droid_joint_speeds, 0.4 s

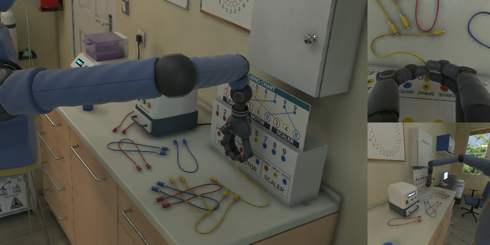R joints 112 39 -119 90 -72 14 37, 864 -305 988, 5 1 -100, -24 97 0, 0, tips 0 -13 160, 15 3 158, -15 12 161. Torso joints 685. Base. Camera 79 -1747 1909, 33 84 -44, 94 -34 5

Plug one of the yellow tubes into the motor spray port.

[-0.01, -0.02, 0.00, -0.03, 0.00, 0.01, -0.01, 1.00, 0.000, 0.000, 0.000, 0.000, 0.000, 0.000, 0.000, 0.000, 0.000, 0.000, 0.000, 0.000, 0.000]
